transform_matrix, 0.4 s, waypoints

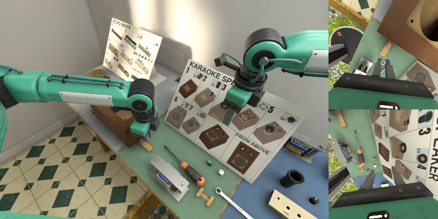R 465 -176 224, 0 -1 -100, 78 -63 0, 50. L 454 94 91, 0 0 -100, 96 -28 0, 12. Base. Camera 135 6 592, 68 5 -73, 8 -100 0
right matrix: 0.630 0.777 -0.001 0.465 0.777 -0.630 -0.007 -0.176 -0.006 0.003 -1.000 0.224; gripper: 0.050
left matrix: 0.276 0.961 0.001 0.454 0.961 -0.276 -0.001 0.094 -0.001 0.001 -1.000 0.091; gripper: 0.012
base: 0.000 0.000 0.000

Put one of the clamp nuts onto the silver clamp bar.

right matrix: 0.631 0.776 0.004 0.465 0.776 -0.631 -0.002 -0.176 0.001 0.004 -1.000 0.224
left matrix: 0.055 0.998 0.002 0.411 0.998 -0.055 0.007 0.057 0.007 0.002 -1.000 0.146; gripper: 0.008
